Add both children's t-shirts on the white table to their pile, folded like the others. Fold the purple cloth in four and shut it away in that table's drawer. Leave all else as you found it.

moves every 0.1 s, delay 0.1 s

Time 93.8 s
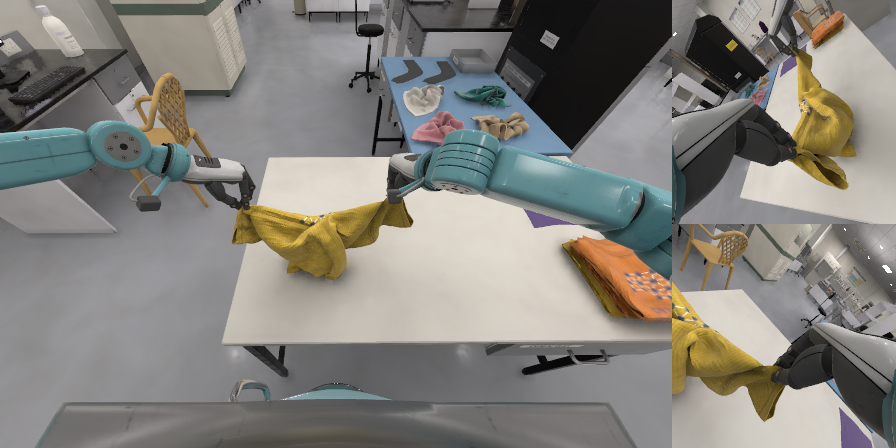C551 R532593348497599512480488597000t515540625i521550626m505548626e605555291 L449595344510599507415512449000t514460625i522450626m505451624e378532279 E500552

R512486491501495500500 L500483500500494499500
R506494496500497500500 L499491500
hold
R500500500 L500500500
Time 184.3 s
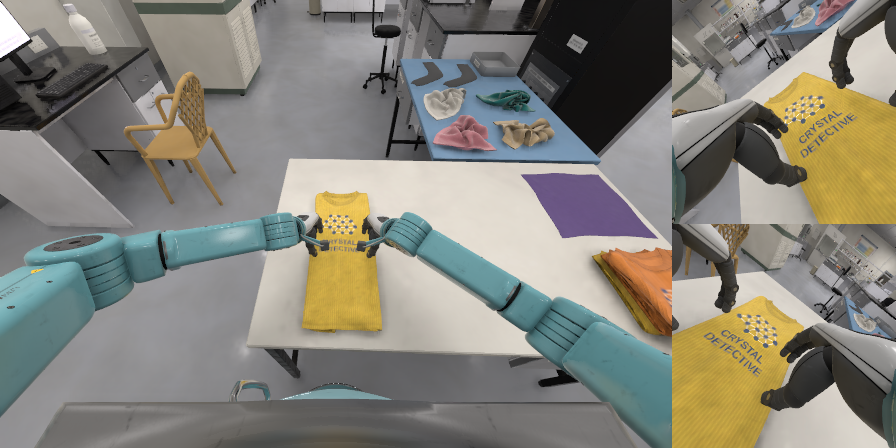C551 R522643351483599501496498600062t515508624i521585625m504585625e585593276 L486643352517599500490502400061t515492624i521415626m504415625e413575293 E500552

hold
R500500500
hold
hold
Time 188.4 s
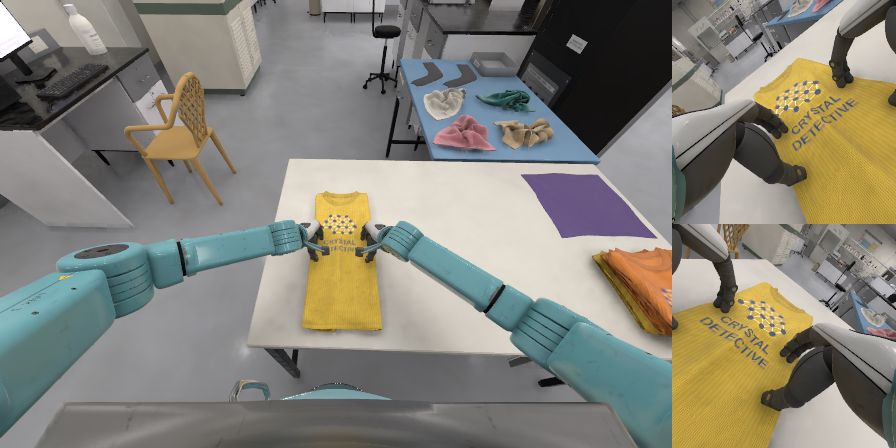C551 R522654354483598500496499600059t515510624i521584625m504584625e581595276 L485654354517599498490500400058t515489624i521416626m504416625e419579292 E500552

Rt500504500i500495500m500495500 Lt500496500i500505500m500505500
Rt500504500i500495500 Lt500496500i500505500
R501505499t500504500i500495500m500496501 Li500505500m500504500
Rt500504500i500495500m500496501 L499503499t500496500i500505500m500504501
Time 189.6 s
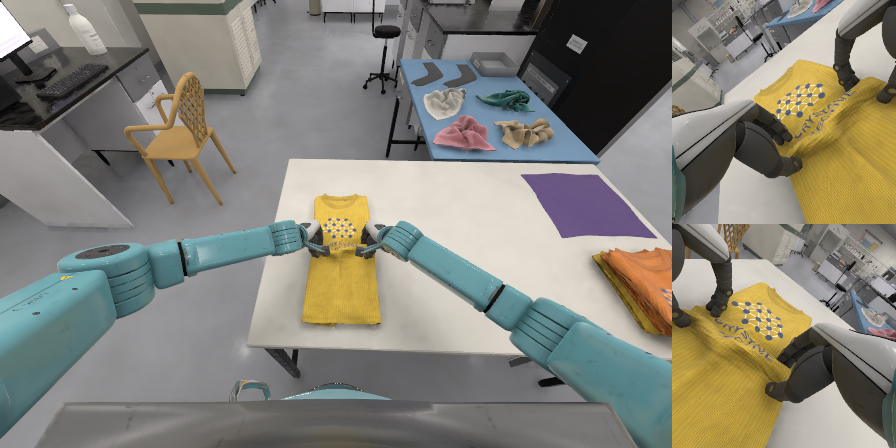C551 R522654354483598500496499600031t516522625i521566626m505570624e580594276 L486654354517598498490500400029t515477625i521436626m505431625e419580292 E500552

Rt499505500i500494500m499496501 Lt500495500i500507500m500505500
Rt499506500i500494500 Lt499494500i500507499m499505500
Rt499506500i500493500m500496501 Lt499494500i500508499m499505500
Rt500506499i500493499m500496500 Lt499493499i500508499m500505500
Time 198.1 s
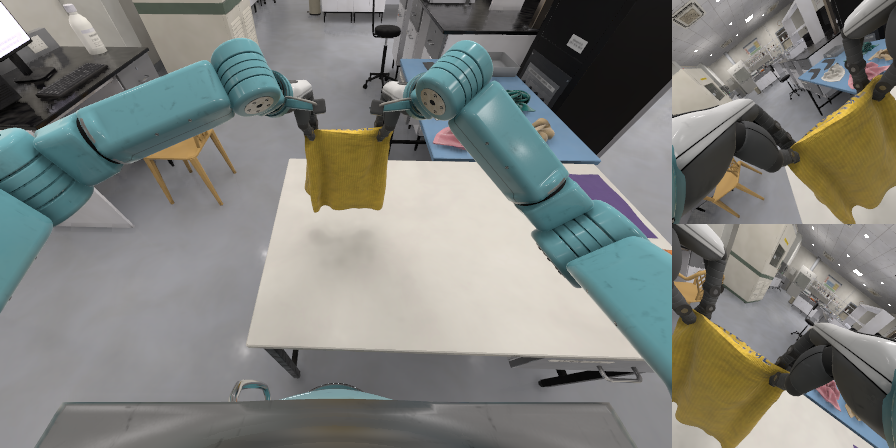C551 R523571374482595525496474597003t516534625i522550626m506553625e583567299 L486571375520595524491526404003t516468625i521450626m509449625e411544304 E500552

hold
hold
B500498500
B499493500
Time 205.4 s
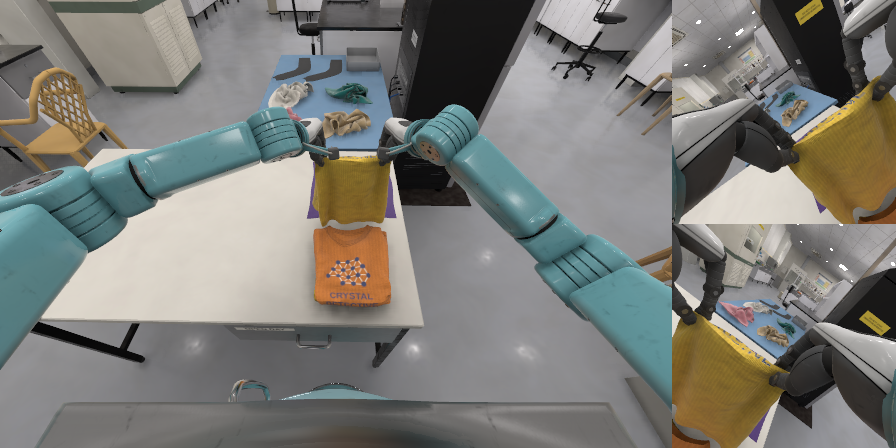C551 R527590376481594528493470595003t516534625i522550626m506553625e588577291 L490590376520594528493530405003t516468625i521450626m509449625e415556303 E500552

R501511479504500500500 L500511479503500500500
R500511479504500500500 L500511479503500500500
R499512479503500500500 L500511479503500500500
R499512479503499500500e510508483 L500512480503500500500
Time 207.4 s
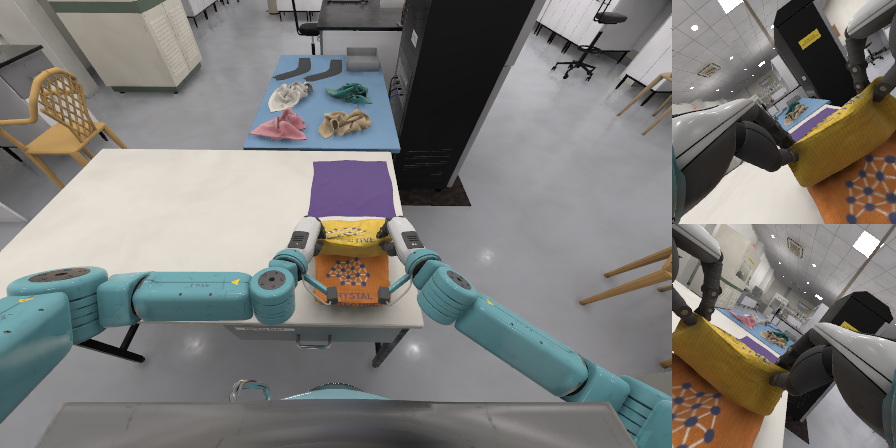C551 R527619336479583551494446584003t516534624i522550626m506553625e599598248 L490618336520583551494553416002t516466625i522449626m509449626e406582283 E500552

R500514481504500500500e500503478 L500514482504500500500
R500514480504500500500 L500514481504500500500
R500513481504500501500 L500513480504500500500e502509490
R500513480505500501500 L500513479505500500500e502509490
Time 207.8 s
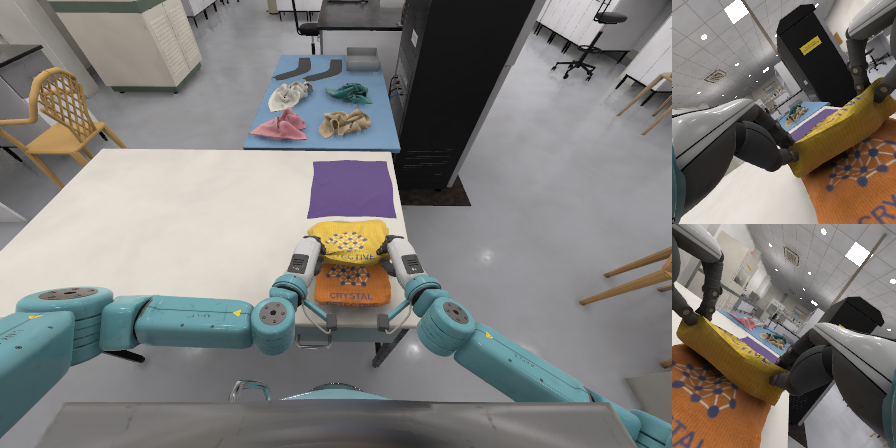C551 R527624328479580556494442581003t516534624i522551626m506553625e599599239 L490624329521580556494558419001t516466625i522449626m509449626e406587278 E500552

R500512480506500500500 L500512479506500500500e502510489
R500511479506500500500 L500511479506500499500e502510488
R500509483505500500500 L500508483505500499500
R500507488503500500500 L500506488503500500500
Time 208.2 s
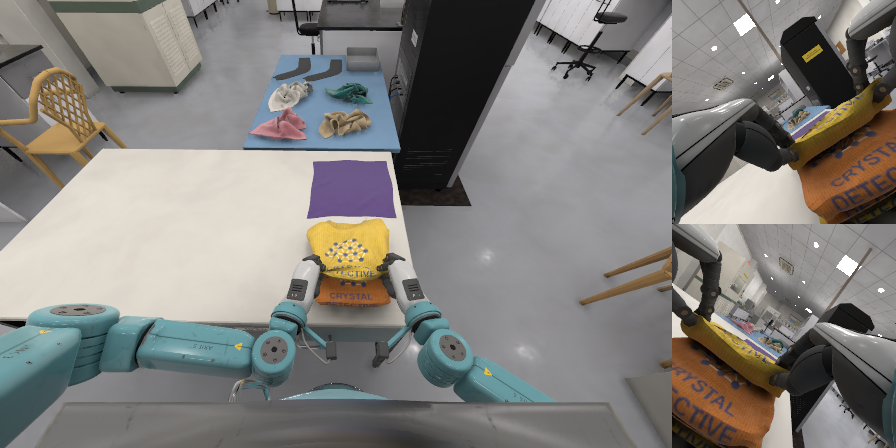C551 R527630319478575563495435576003t516534624i522551626m506553625e597600226 L490630319522575563495565424001t516466624i522449626m509449626e407592272 E500552

R499503494502500500500 L500504494
hold
R500500499
hold
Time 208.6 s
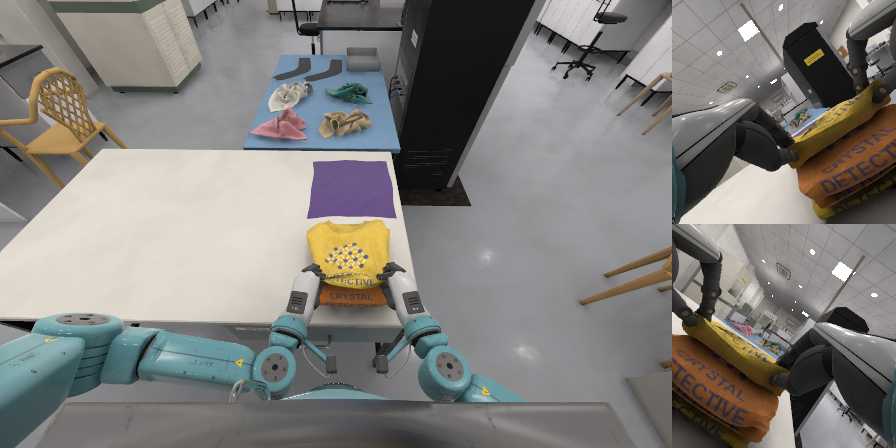C551 R527631317478573565495433574003t516534624i522551626m506553625e596600225 L490631317522574564495567426001t516466624i522449626m509449626e408593271 E500552

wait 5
R500500499 L499500499501500500500
R500501497501500500500 L499501497
R500501494 L500501495502500500500
R500501493502499500500 L501501493
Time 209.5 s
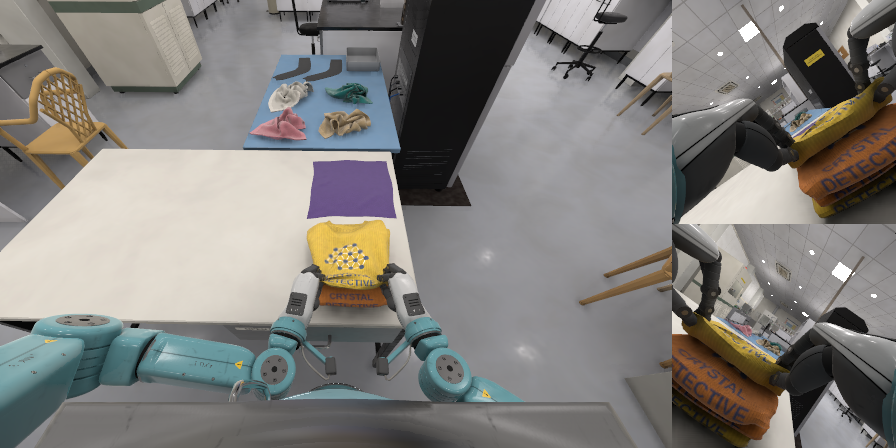C551 R527631316478573565495433574003t516534624i522551626m506553625e597600224 L490631316521573565495567426001t516466624i522449626m509449626e407593271 E500552

R500501493 L501501492502500499500
R500502492502500501500 L500502492502500499500
R500501492502500501500 L500502493502500500500
R500501493502500500500 L500501493502500500500
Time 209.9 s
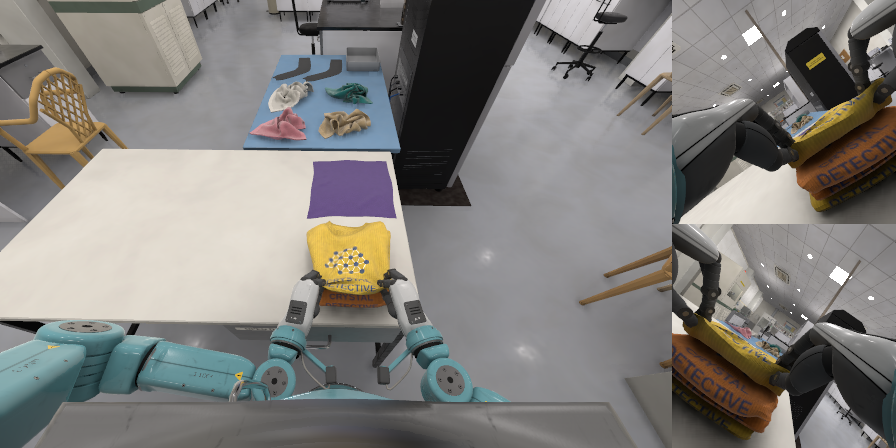C551 R527632313477571567495431572003t516534624i522551626m506553625e597599222 L490632313522571567495569428001t516465624i522449626m509449626e408594269 E500552

R500501495 L500501494
R500501496501500500500 L500501495501500500500
hold
R500500499
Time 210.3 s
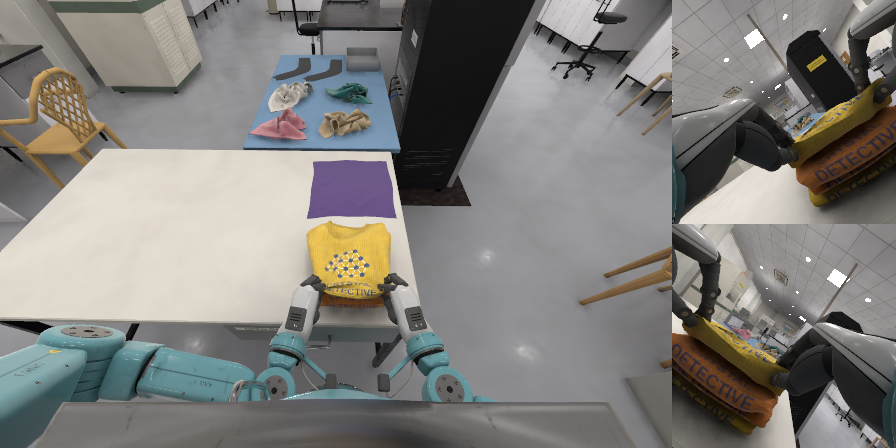C551 R527632311477570568495429571003t516534624i522551626m506553625e597598220 L490632311522570568495571430001t516465624i522449626m509449626e408595268 E500552

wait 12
Rt502528488i497482491m499494496 Lt502472488i498517492m496508495
Rt500507496i499501498m498507499 Lt500493497i500497500m496493499
Rt499489500i499519500m498517500 Lt499512500i500483500m497480500
Rt499484500i499520500m499515500 Lt500516500i501480499
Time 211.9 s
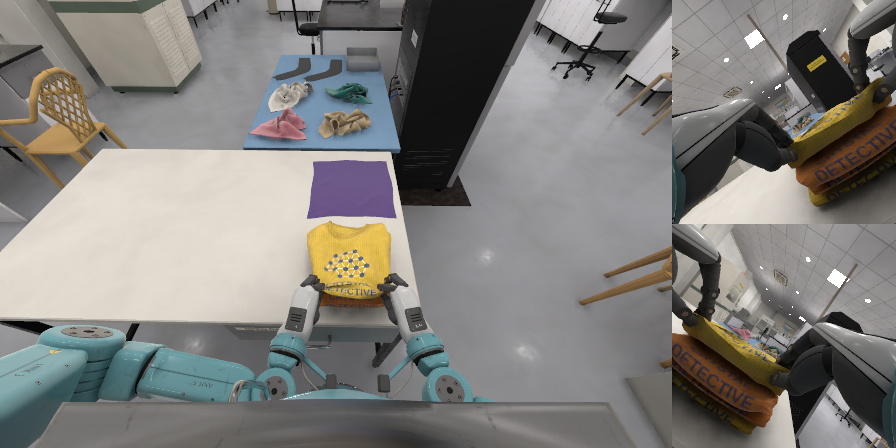C551 R527632311477570568495429571004t516535624i522553626m505556625e597598220 L490632311522570568495571430002t515465624i520447626m505447626e408595267 E500552

Rt499482501i499521499m500515501 Lt500518501i500480498m499483500
Rt500491500i500510499m500507500 Lt500509500i500490499m499493499
Rt500498500i500503499m500503500 Lt500502500i500497500
Ri500499500
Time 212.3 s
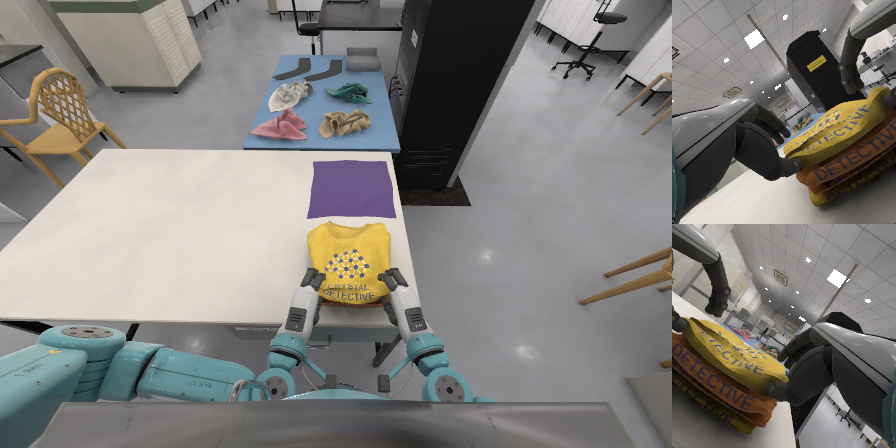C551 R527632311477570568495429571040t515519624i521575625m504573625e597598220 L490632311522570568495571430039t515481624i521426625m504426625e408595267 E500552

Li500501500
Li500501500
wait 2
R503498496 L497498495500501500500
R508495491499499500500 L493495491499502500500
R514491489498498499500 L486491490498503500500
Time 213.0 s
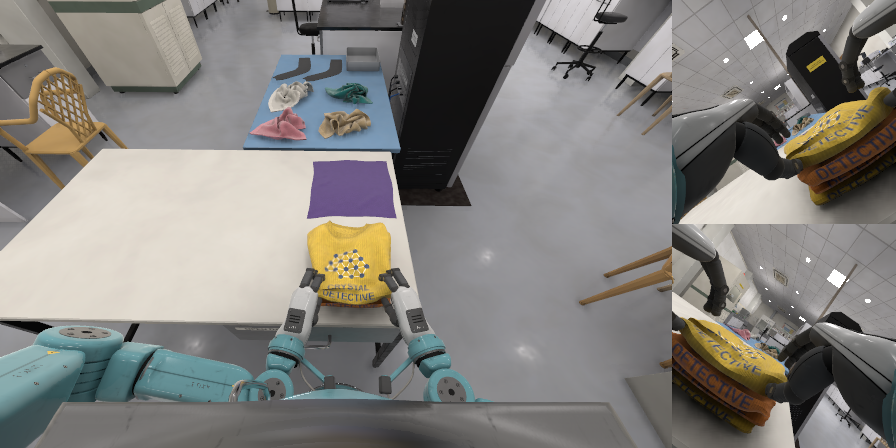C551 R528631309477570568495430571039t515520624i521574625m504574625e599597219 L489631309523570568494570429038t515480624i521427625m504426625e406594267 E500552

R518488491496498499500 L481488492496503501500e476485501
R520486500493499498500 L478486500493502502500
R519484509491500496500 L478485509490501504500
R517484514490501496500 L479484515490500504500
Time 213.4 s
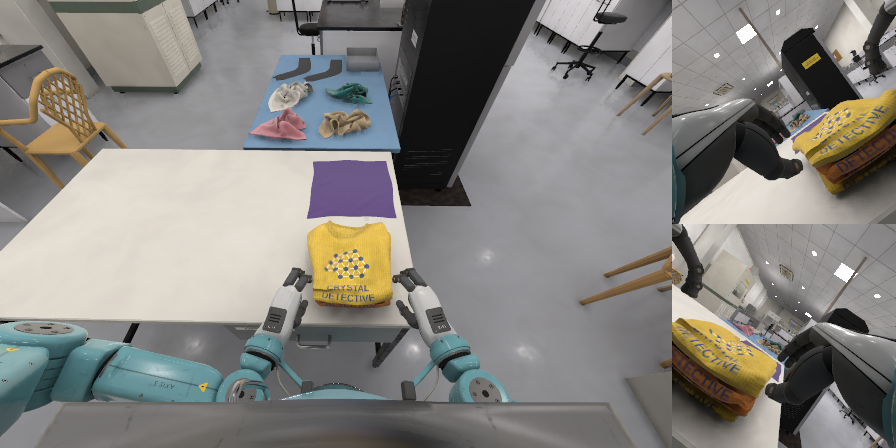C551 R535626308478575562492435576039t515520624i521574625m504574625e606592218 L481626308523575562491565424038t515480624i521427625m504426625e398589267 E500552

R515485516490501496500 L481485517490500504500
R514485517489501496500 L482485519490500504500
R513485519489501496500 L483485521490501504500
R512487520489500496500 L484486523490501504500e486471513
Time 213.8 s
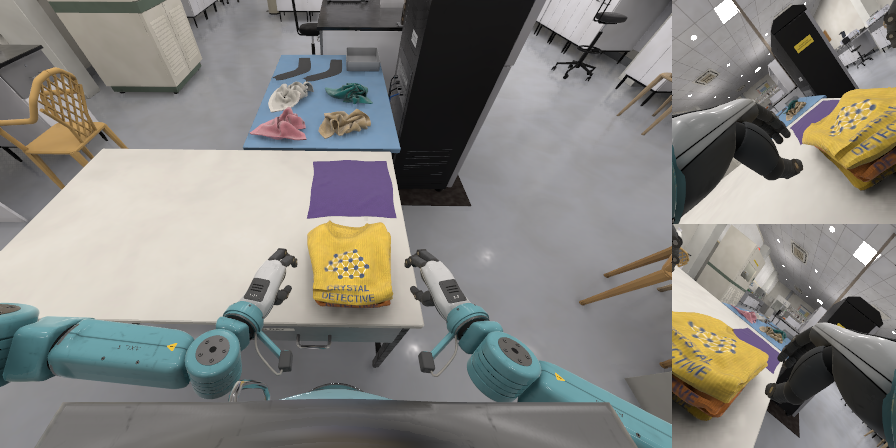C551 R542620314483585550489448585039t515520624i521574625m504574625e614587228 L473620315519585549487552416038t515480624i521427625m504426625e389579270 E500552

R511488521489500496500 L486487524489501504500
R510488523489500497500 L488488525490501504500
R508489523490500497500 L490489525490501504500
R506492519492501498500 L492492522492501503500
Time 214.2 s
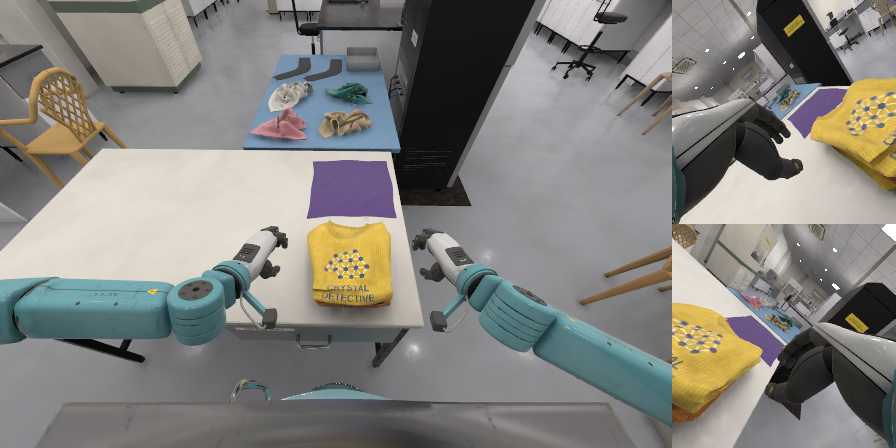C551 R547615323488592536487462592039t515520624i521574625m504574625e618582242 L467615324514592536483538409038t515480624i521427625m504426625e384568275 E500552

R503494514494501498500 L495494516494501502500
R501497507497500499500 L497497508
R500499502 L499498503
hold
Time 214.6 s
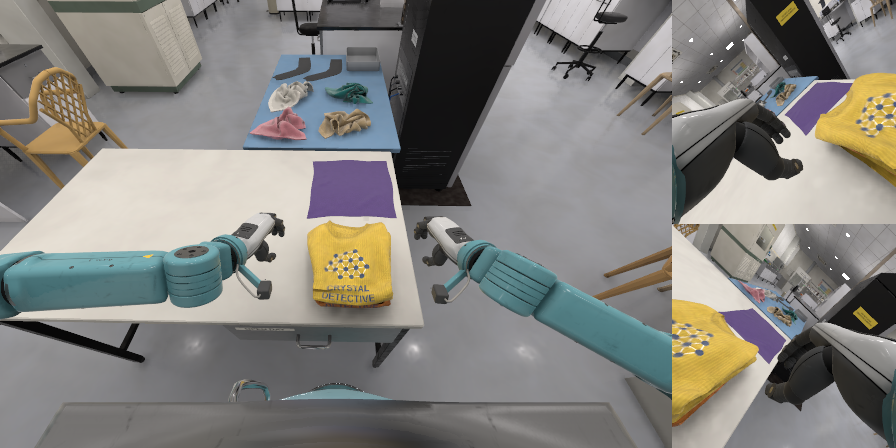C551 R548613327490595530486469594039t515520624i521574625m504574625e617581250 L465613330512595529481531407038t515480624i521427625m504426625e383562278 E500552

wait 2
B500498502
R500500500 B498492508
B496484516
B494475525
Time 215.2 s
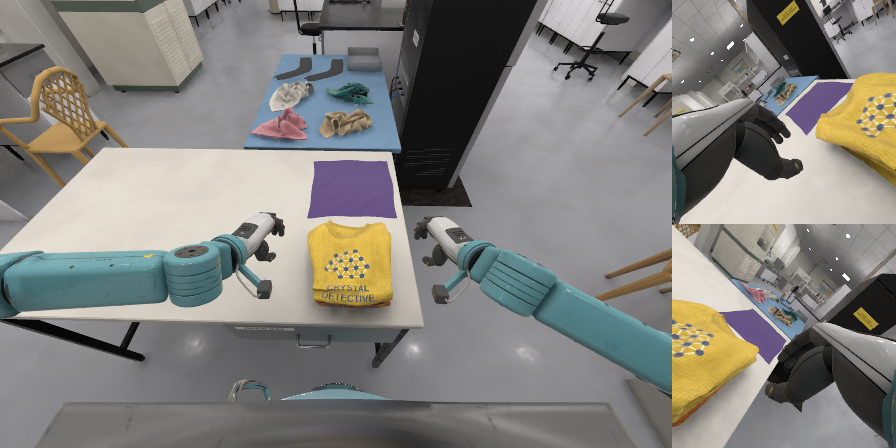C551 R548613327490595530486469594039t515520624i521574625m504574625e618581249 L465613330512595529481531407038t515480624i521427625m504426625e384562278 E500552

B492466533
B491458540
B490451546
B489445552
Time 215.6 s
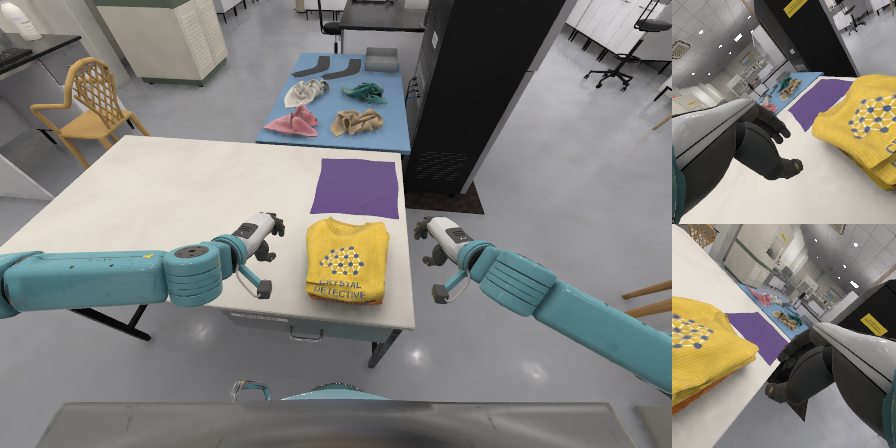C551 R548613328490595530486469594039t515520624i521574625m504574625e618581250 L465613330512595529481531407038t515480624i521427625m504426625e384562278 E500552

B488441556
B488437560
B488434563
B488432565
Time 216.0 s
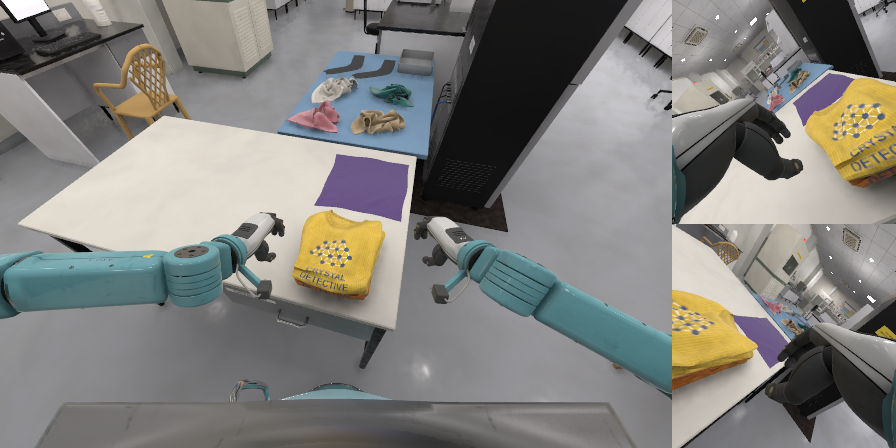C551 R548613328490595530486469594039t515520624i521574625m504574625e618581250 L465613330512595530481531407038t515480624i521427625m504426625e384562278 E500552

B488432565
B488434564
B488436562
B488439558
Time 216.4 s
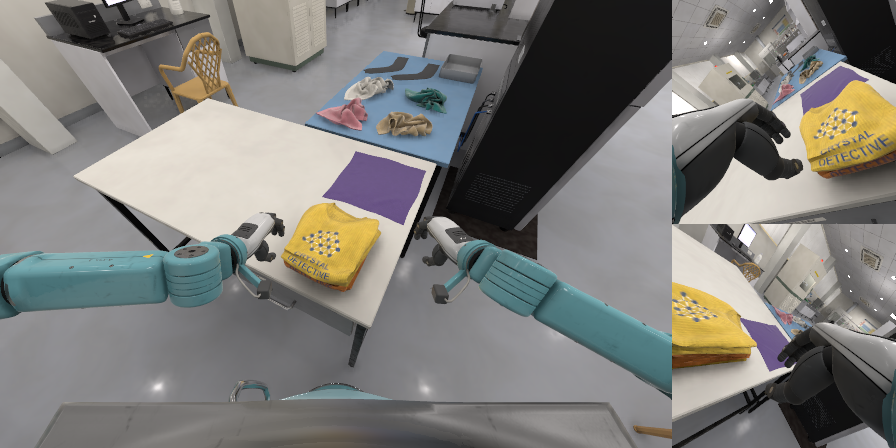C551 R548613328490595530486469594039t515520624i521574625m504574625e617581250 L465613330512595530481531407038t515480624i521427625m504426625e383562278 E500552

B489443554
B490448549
B491455544
B492462537
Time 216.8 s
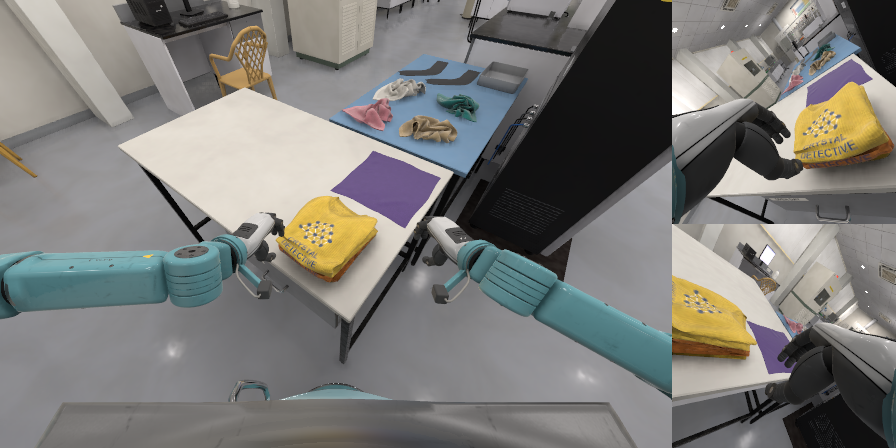C551 R548613328490595530486469594039t515520624i521574625m504574625e617581250 L465613330512595530481531407038t515480624i521427625m504426625e383562278 E500552

B493470529
B495479521
B497487513
hold
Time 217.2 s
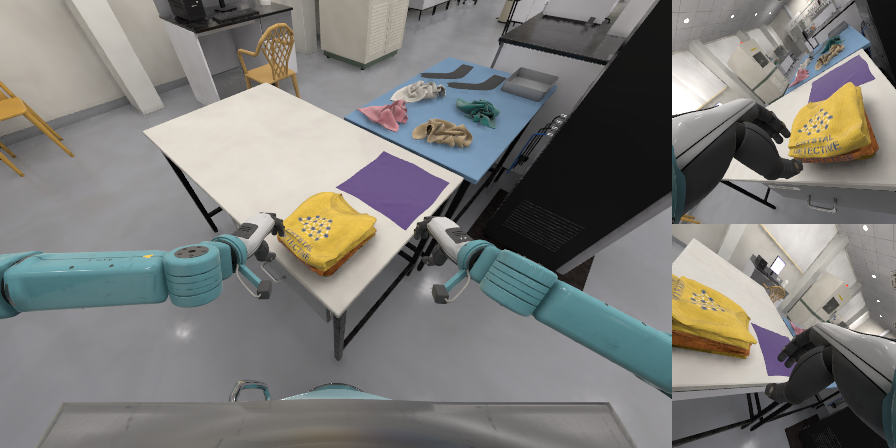C551 R548613328490595530486469594039t515520624i521574625m504574625e617581250 L465613330512595530481531407038t515480624i521427625m504426625e383562278 E500552

B501496503
B502492505
B504485510
B507479514
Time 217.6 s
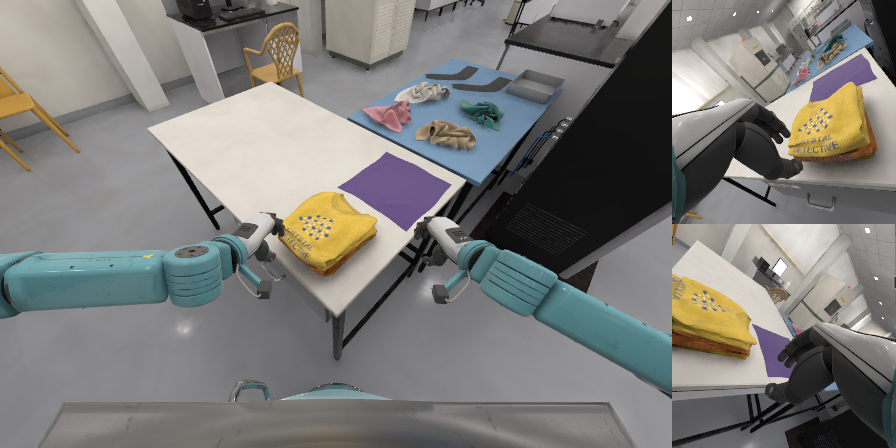C551 R548613328490595530486469594039t515520624i521574625m504574625e618581250 L466613330512595529481531407038t515480624i521427625m504426625e384562278 E500552

B509473518
B510467522
B512462525
B514458528
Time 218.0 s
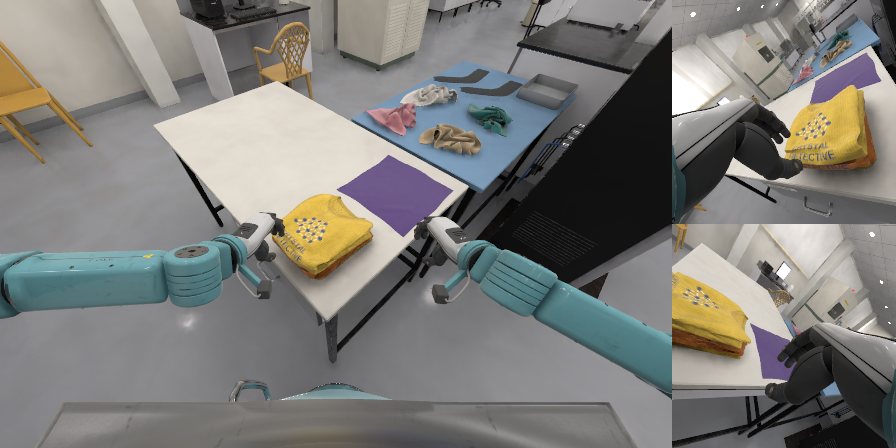C551 R548613328490595530486469594039t515520624i521574625m504574625e618581249 L465613330512595529481531407038t515480624i521427625m504426625e384562278 E500552

B516454531
B517450534
B519446537
B520442539
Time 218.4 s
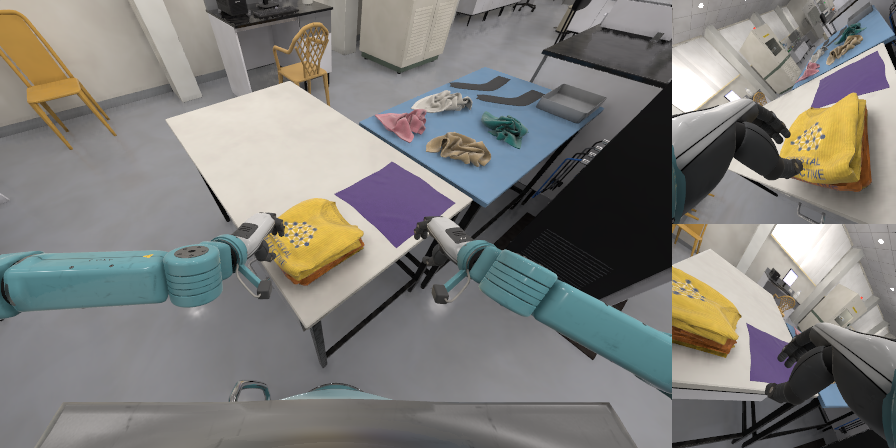C551 R548613328490595530486469594039t515520624i521574625m504574625e618581250 L465613330512595529481531407038t515480624i521427625m504426625e384562278 E500552

B521439541
B522437543
B523435545
B524433546
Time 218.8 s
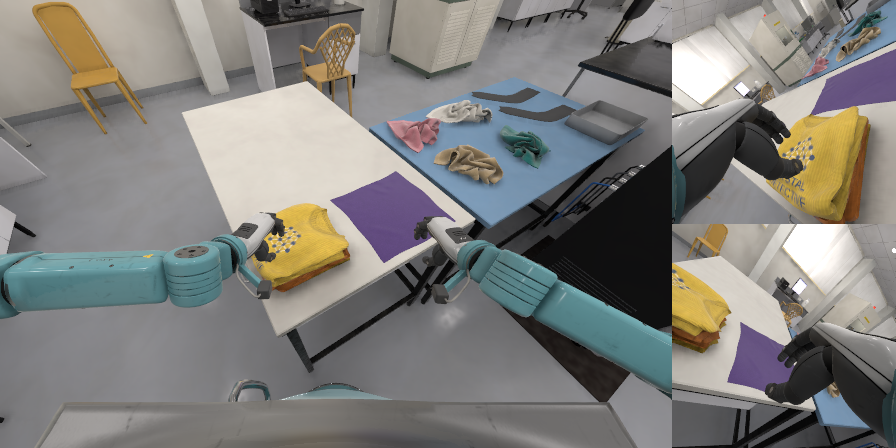C551 R548613328490595530486469594039t515520624i521574625m504574625e621581253 L465613330512595530481531407038t515480624i521427625m504426625e386562277 E500552

B524432546
B524432546
B524432546
B524432546
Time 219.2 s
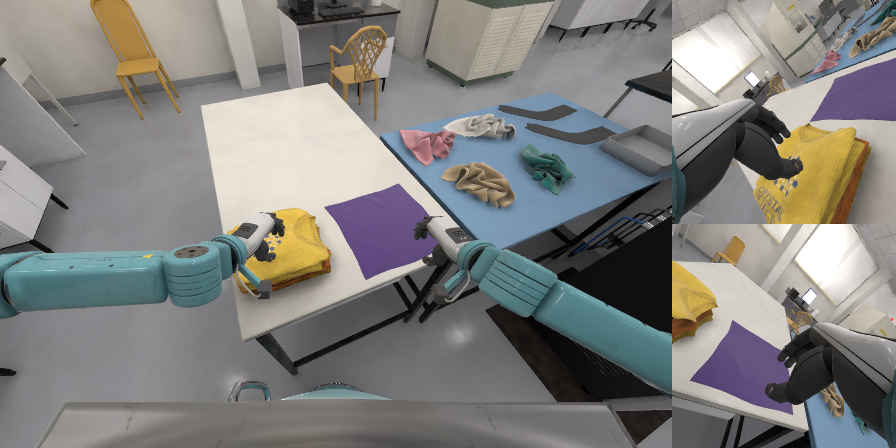C551 R548613328490595530486469594039t515520624i521574625m504574625e617581250 L465613330512595529481531407038t515480624i521427625m504426625e383562278 E500552

B524433546
B523435545
B522437543
B521439541
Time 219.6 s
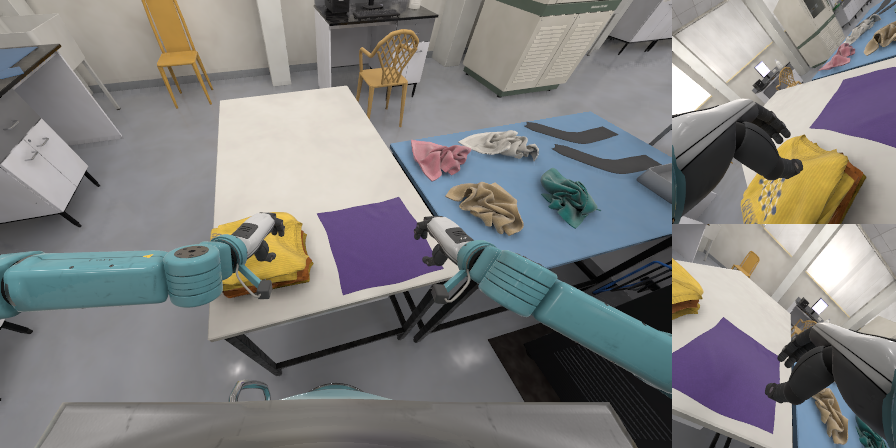C551 R548613328490595530486469594039t515520624i521574625m504574625e617581250 L465613330512595529481531407038t515480624i521427625m504426625e383562278 E500552

B520442539
B519445537
B517449535
B516453532
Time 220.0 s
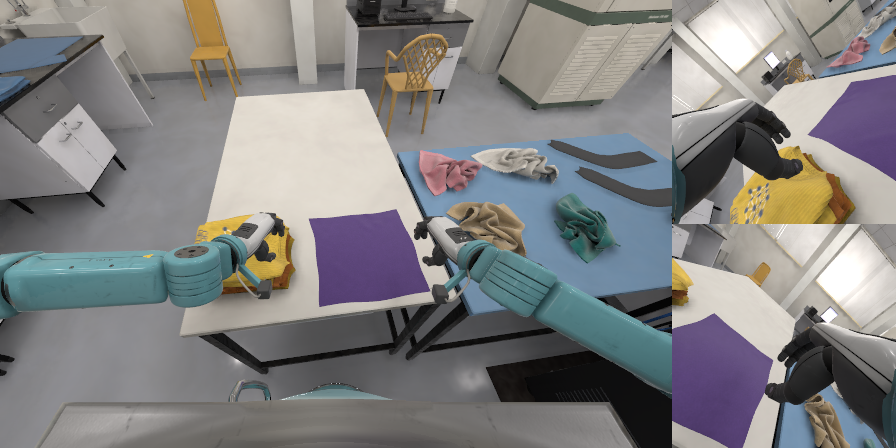C551 R548613328490595530486469594039t515520624i521574625m504574625e617581250 L465613330512595529481531407038t515480624i521427625m504426625e383562278 E500552

B514458529
B513463525
B511468522
B509473518
